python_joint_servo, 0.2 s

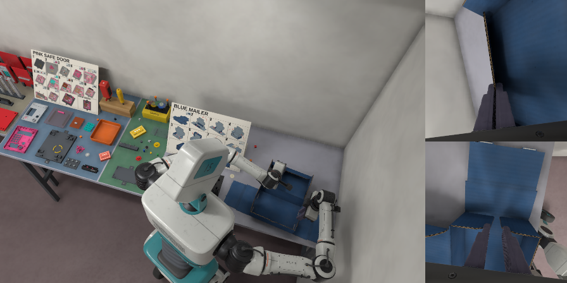R joints 71 56 -77 88 92 -84 103, 482 -303 75, -6 20 -98, -96 -28 0, 23. L joints 84 -14 -113 59 -136 68 17, 630 -97 82, 74 7 -67, -65 -20 -73, 2. Torso joints 377. Base. Camera -284 -373 1696, 41 34 -84, 66 -75 2
right.servo_j([1.245, 0.985, -1.341, 1.530, 1.597, -1.470, 1.796])
right.gripper.move(0.023)
left.servo_j([1.465, -0.250, -1.970, 1.033, -2.367, 1.189, 0.298])
left.gripper.move(0.002)
torso.move(0.377)
base.move(0.000, 0.000, 0.000)

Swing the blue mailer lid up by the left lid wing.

right.servo_j([1.230, 0.979, -1.350, 1.518, 1.591, -1.455, 1.791])
right.gripper.move(0.025)
left.servo_j([1.512, -0.235, -1.893, 1.018, -2.249, 1.199, 0.181])
left.gripper.move(0.000)
